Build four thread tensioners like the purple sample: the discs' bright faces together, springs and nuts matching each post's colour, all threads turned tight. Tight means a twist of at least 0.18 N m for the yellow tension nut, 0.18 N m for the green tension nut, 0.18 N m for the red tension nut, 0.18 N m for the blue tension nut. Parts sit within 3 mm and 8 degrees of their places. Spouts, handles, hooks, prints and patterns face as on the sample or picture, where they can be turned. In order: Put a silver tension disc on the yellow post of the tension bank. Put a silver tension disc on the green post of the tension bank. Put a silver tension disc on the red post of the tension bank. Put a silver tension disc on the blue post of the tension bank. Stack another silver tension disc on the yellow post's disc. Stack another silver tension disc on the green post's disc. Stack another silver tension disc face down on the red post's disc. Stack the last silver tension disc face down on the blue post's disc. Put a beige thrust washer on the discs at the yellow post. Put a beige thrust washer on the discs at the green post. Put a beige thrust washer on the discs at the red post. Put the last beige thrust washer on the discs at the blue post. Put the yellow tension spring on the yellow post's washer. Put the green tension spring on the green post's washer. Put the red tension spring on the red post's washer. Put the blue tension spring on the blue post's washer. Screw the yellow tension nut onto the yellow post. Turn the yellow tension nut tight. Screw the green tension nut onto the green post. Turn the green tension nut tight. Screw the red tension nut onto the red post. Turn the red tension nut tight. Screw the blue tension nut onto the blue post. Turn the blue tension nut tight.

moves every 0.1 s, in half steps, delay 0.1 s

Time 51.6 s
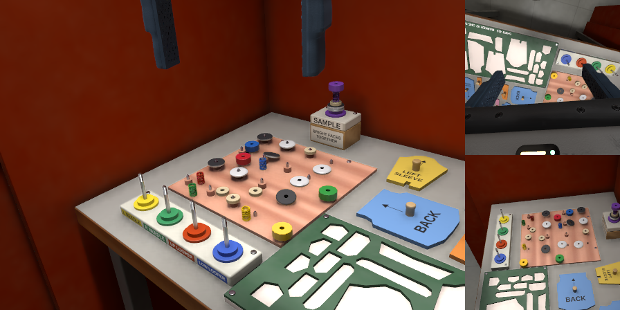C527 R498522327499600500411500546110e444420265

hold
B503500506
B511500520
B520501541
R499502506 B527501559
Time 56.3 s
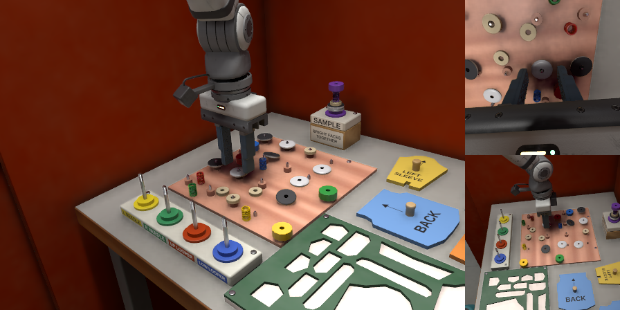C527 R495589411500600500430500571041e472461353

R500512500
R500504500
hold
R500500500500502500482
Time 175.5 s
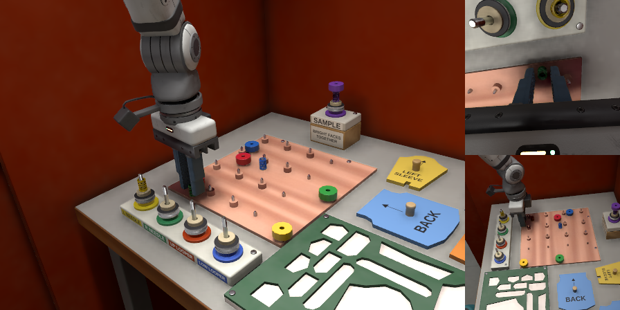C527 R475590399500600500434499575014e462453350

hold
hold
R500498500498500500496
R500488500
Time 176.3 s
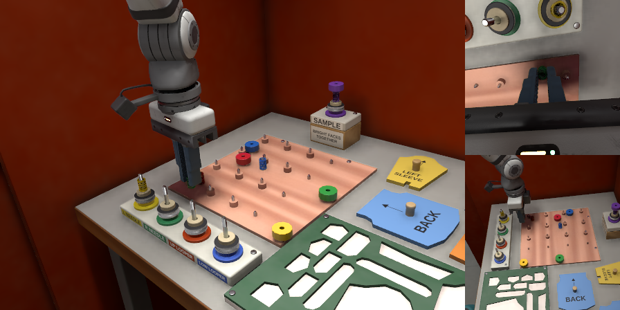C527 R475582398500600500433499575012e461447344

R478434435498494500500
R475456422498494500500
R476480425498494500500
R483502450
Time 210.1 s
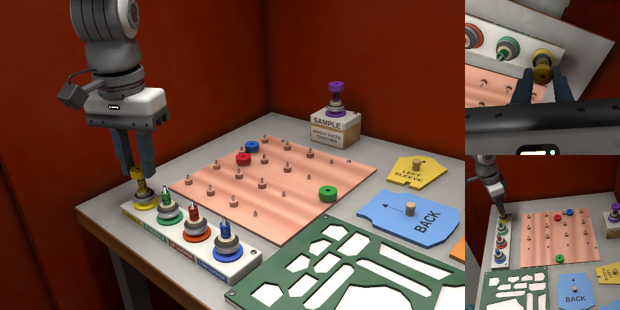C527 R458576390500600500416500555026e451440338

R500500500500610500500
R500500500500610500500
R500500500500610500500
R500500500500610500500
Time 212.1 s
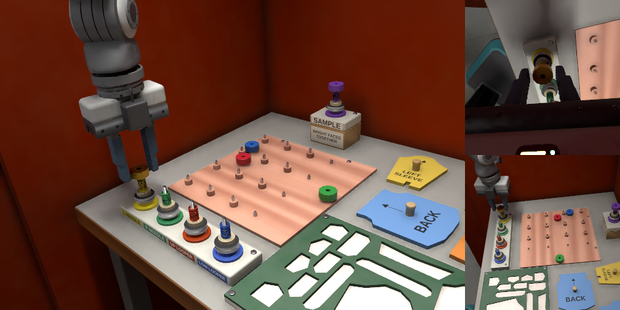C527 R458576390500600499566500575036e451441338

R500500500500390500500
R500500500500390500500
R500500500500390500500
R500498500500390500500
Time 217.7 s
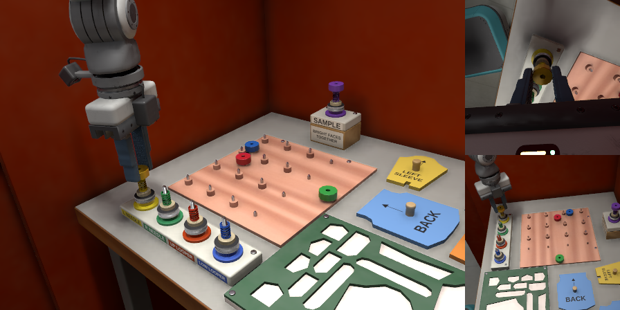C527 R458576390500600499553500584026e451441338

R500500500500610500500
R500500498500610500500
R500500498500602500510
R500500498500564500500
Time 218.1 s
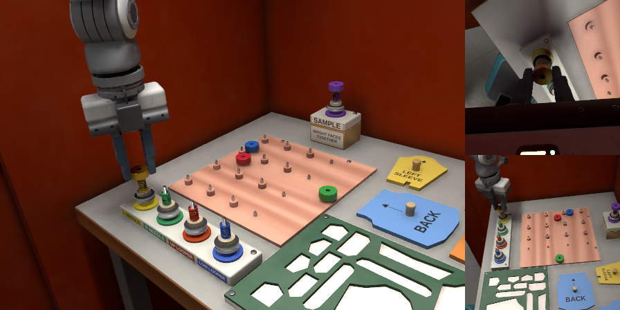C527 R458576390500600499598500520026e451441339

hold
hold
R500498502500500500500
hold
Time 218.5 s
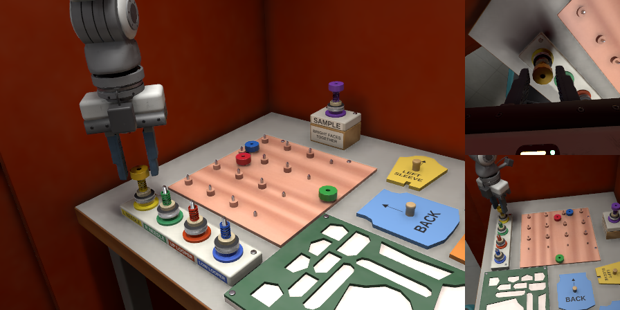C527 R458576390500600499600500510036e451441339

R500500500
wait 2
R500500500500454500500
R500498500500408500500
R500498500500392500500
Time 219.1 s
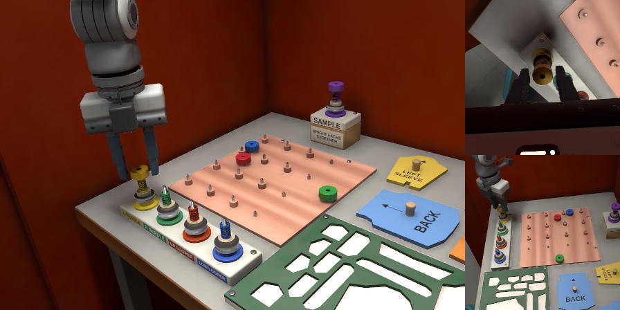C527 R458577390500600499594500533036e451441339

R500500500500390500500
R500500500500390500500
R500500498500390500500
R500500498500390500500
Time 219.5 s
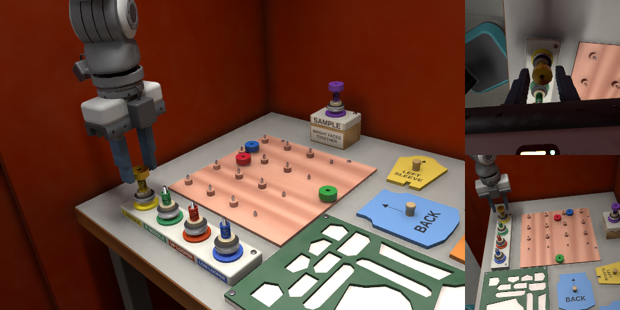C527 R458576390500600499540500592036e451441338

R500500500500390500500
R500500502500392500500
R500498500500392500500
R500498500500390500500
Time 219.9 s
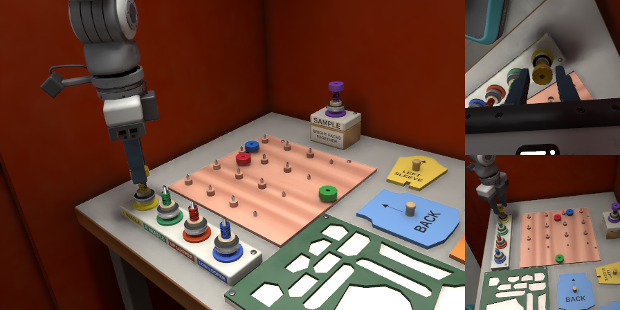C527 R458577390500600500459500591036e451440338

R500500500500390500500
R500500500500390500500
R500500500500390500500
R500500500500390500500
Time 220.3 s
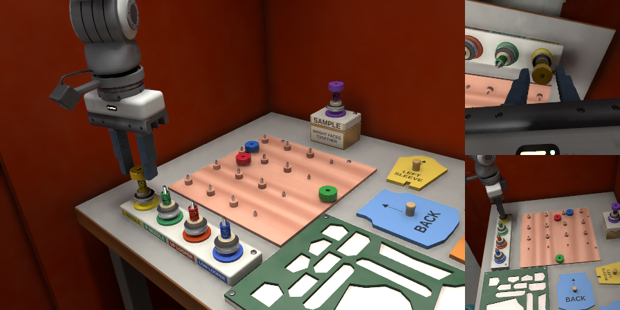C527 R458576390499600500405499531036e451440338

R500500500500390500500
R502500498500392500500
R502500498500392500500
R500498500500390500500
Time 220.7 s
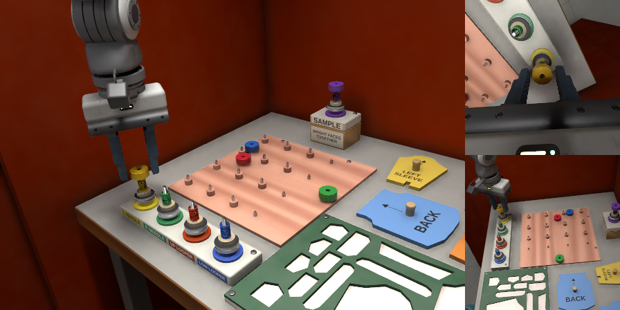C527 R458577390499600500413499451036e451441338

R500498500500390498500
R500500500500390498500
R500500500500390500500
R500500500500390500500
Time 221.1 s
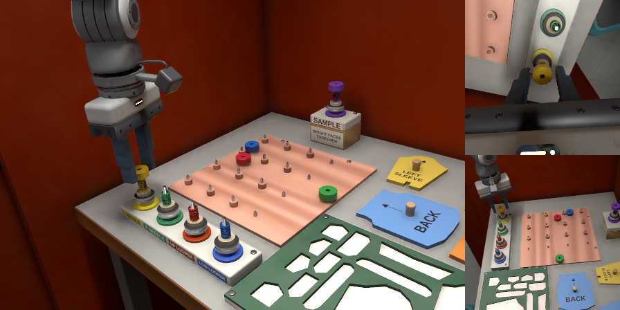C527 R458576390499600499478499403036e451441339

R500500500500390500500
R500500498500390500500
R500500500500392500500
R500498500500392500500
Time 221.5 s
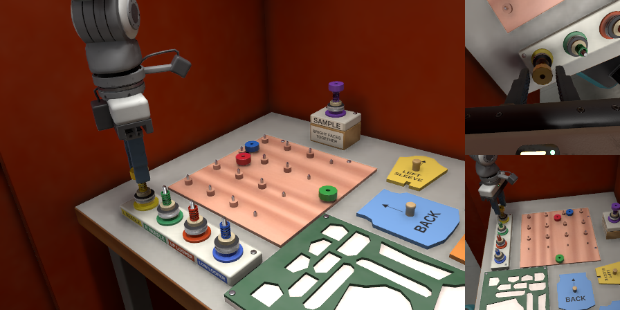C527 R458577390500600499557499418036e451441339

R500498500500398500500
R500500500500436500500
R500500500500478502500
hold
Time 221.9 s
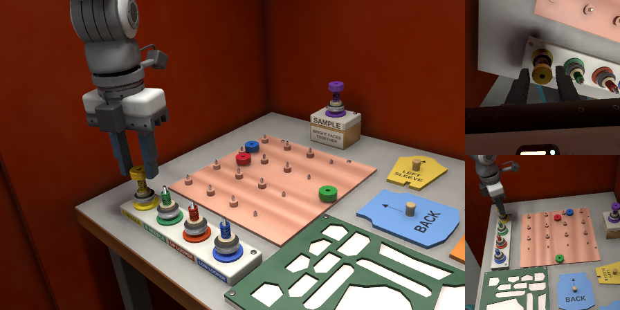C527 R458576390500600499593499463036e451441339

R500500500500500500481
hold
hold
hold
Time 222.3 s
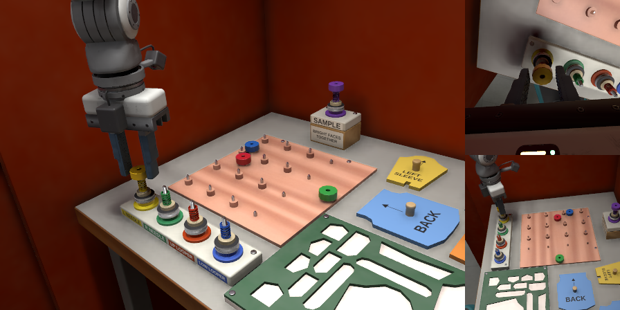C527 R458577390500600499593500464030e451441339

hold
hold
R500498498500508500500
R500498498500546500500
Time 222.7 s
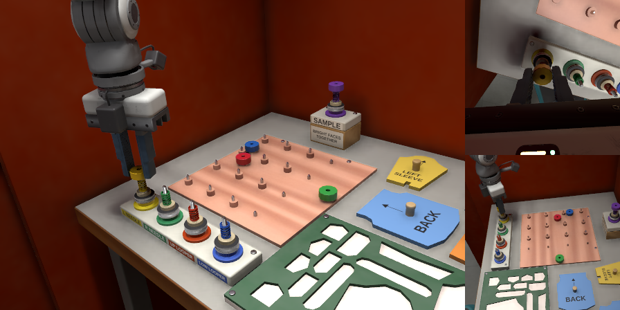C527 R458577390500600499593500463026e451441339

R500498498500588500500
R500498498500606500500
R500498500500610500500
R500498500500610500500
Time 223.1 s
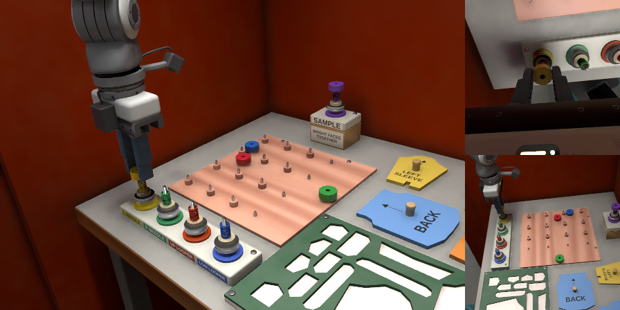C527 R458577390499600499552499415026e451441339

R500498500500610500500
R500498500500610500500
R500498500500608500500
R500498500500608500500
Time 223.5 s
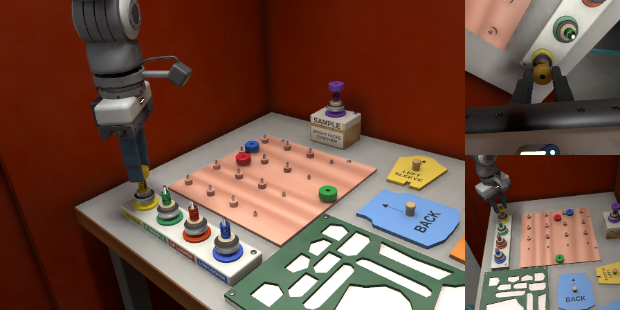C527 R458577390499600499472499404026e451441338

R500498500500610500500
R500498500500610500500
R500498500500610500500
R500498500500610500500
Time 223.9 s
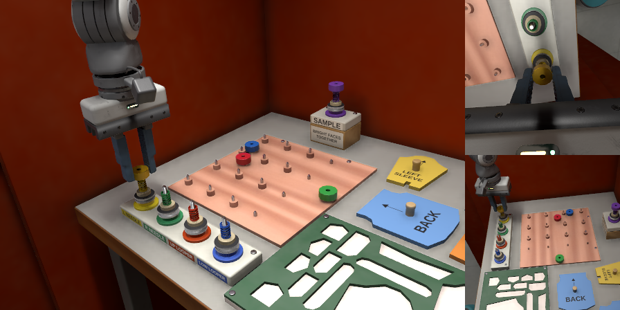C527 R458577390499600500410499456026e451441338

R500498500500610500500
R500498500500610500500
R500498500500610500500
R500498500500610500500
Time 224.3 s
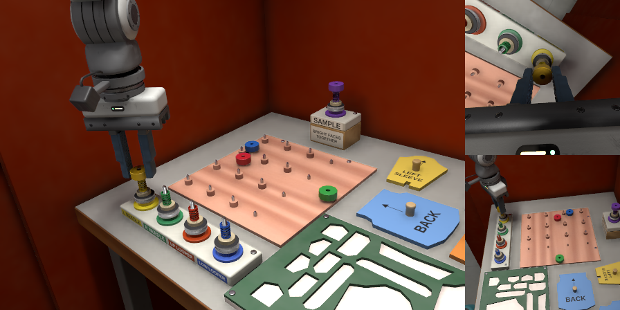C527 R458577390500600500407500536026e451441338

R500498500500610500500
R500498500500610500500
R500498500500610502500
R500498500500610502500
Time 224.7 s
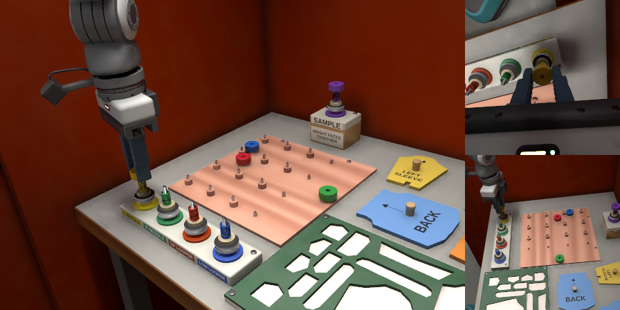C527 R458577390500600500464500593026e451441338

R500498500500610500500
R500498500500608500500
R500498500500608500500
R500498500500610500500
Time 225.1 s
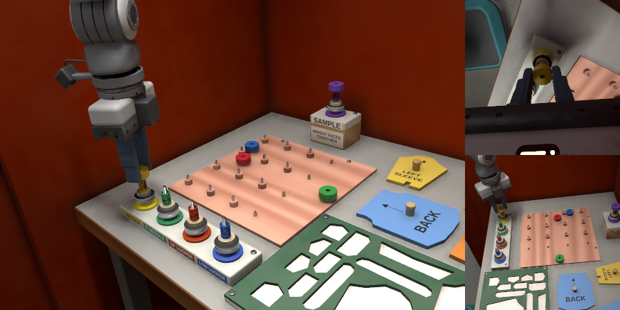C527 R458577390500600499544500590026e451441339

R500498500500610500500
R500498500500610500500
R500498500500602500510
R500498500500564500500
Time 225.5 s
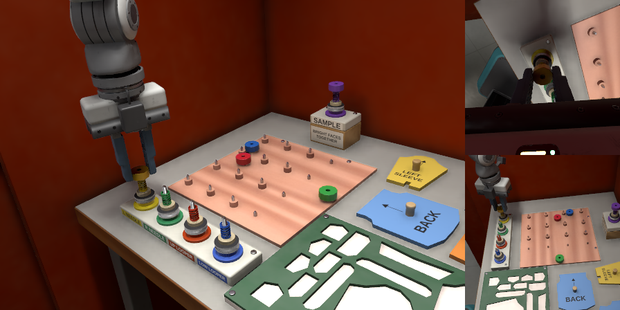C527 R458577390500600499596500528026e451441339

hold
R500500498500504500500
R500500498
hold
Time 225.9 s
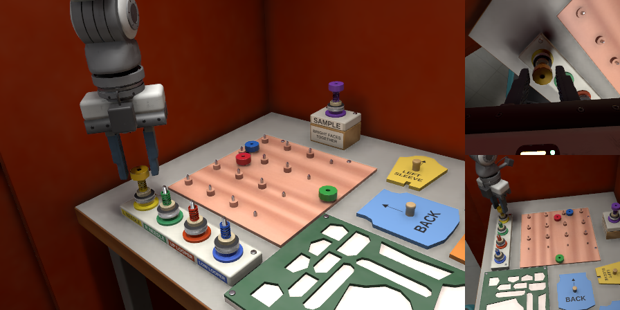C527 R458577390500600499600500509036e451441339

hold
hold
R500500500500454500500
R500500500500408500500
R500500500500392500500
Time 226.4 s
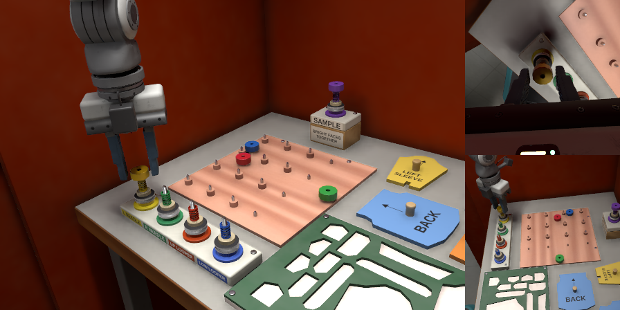C527 R458577390500600499595500533036e451441339

R500500500500390500500
R500500500500390500500
R500500500500390500500
R500498500500390500500
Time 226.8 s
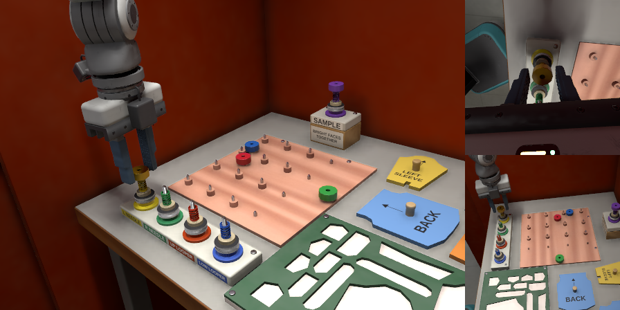C527 R458577390500600500540500592036e451441339

R500498500500390500500
R500500498500390500500
R500500498500390500500
R500500500500392500500
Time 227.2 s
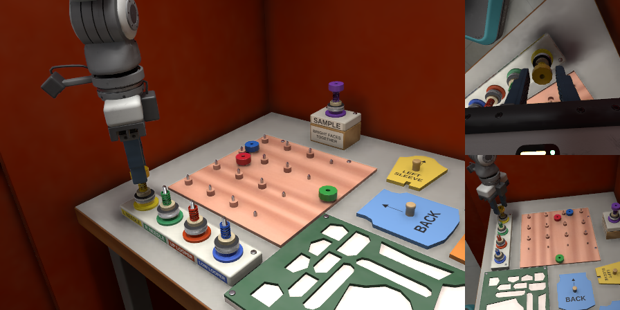C527 R458577390500600500459500591036e451441338

R500500500500392500500
R500500500500390500500
R500498500500390500500
R500498500500390500500
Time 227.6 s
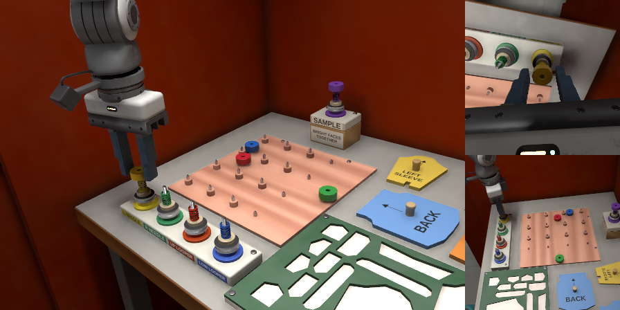C527 R457577390499600500405499531036e451441338

R500500500500390500500
R502500500500390500500
R502500500500390500500
R500500500500390500500
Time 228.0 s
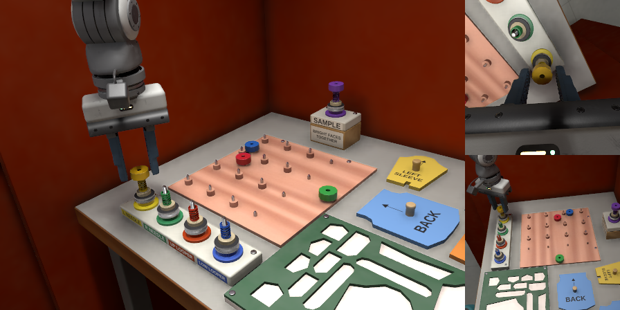C527 R458577390499600500413499451036e451441338

R500500500500390500500
R500500500500392500500
R500500498502392500500
R500500498502390500500
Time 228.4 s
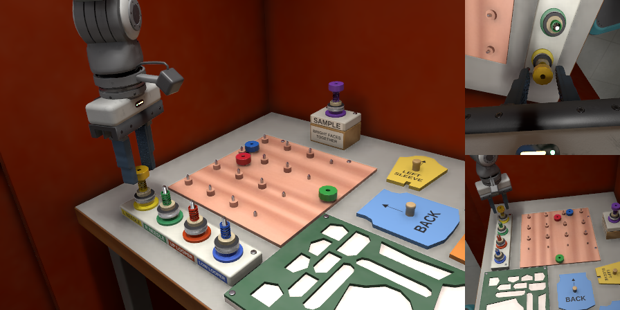C527 R458577390499600499477499403036e451441339

R500498500500390500500
R500498500500390500500
R500500500500390500500
R500500500500390500500
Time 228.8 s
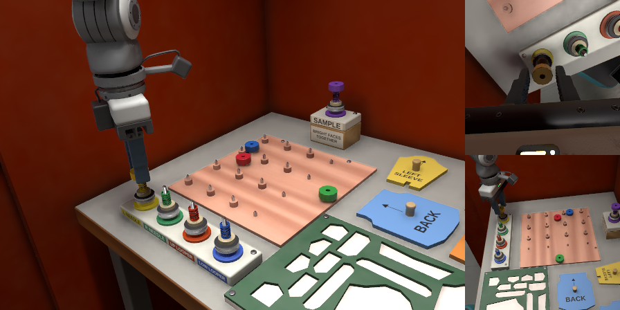C527 R458577390499600499557499418036e451441339

R500500500500398500500
R500500500502438500500
R500500500502478500500
hold
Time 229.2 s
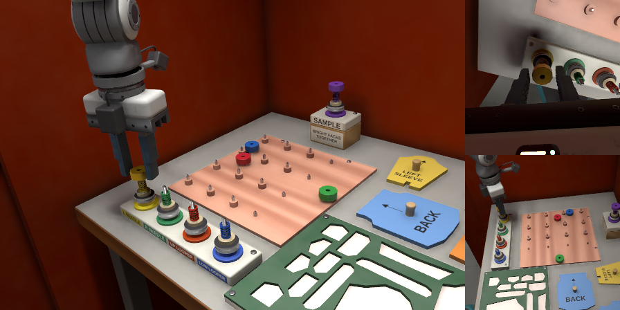C527 R458577390500600499593500463036e451441339

R500498500500500500481
hold
hold
hold
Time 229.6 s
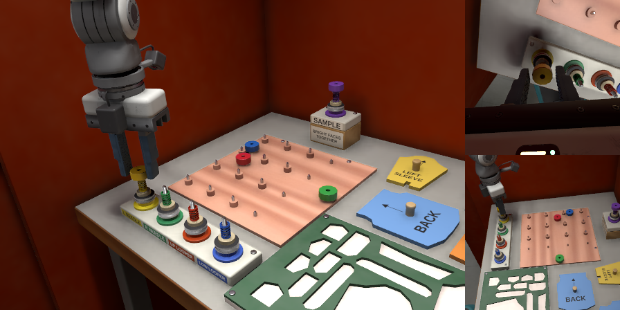C527 R458577390500600499593500464031e451441338

hold
hold
R500500500500508500500
R500500500500546500500
